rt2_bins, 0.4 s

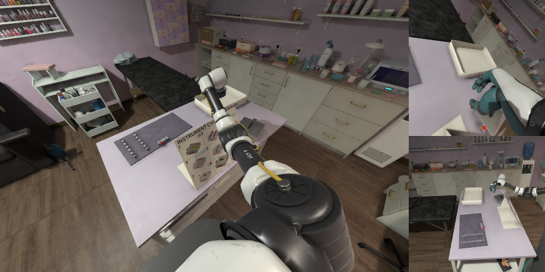R 577 -589 264, 1 -3 -100, 63 -77 3, 23, tips 15 28 124, 24 66 125, 6 66 125, -10 40 66, -21 39 60. Base. Head -40 45. Camera 56 -58 713, 54 -45 -71, -64 -77 0

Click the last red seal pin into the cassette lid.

0 113 178 101 132 128 78 194 128 128 128 128 128 128 128 128 128 128 128 128 128 128 128 128 128 128 128 128
